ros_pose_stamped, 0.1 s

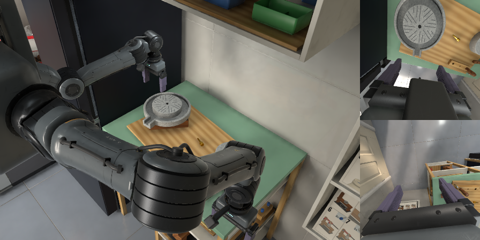R 282 -565 322, 0 0 -100, 0 100 0, 94. L 633 98 299, 0 0 -100, 0 -100 0, 94. Base. Camera -140 -751 1125, 55 49 -67, 67 -74 1
right_pose: {position: {x: 0.2821, y: -0.5651, z: 0.3218}, orientation: {x: 0.000, y: -1.000, z: 0.000, w: 0.000}}
right_gripper: {position: 0.0940}
left_pose: {position: {x: 0.6335, y: 0.0982, z: 0.2993}, orientation: {x: 1.000, y: 0.000, z: 0.000, w: 0.000}}
left_gripper: {position: 0.0940}
base: {forward: 0.0000, left: 0.0000, turn_left: 0.000}

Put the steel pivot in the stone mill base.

right_pose: {position: {x: 0.2825, y: -0.5653, z: 0.3220}, orientation: {x: 0.000, y: -1.000, z: 0.000, w: 0.000}}
left_pose: {position: {x: 0.6340, y: 0.0980, z: 0.2996}, orientation: {x: 1.000, y: 0.000, z: 0.000, w: 0.000}}
base: {forward: 0.0321, left: -0.0510, turn_left: 0.024}
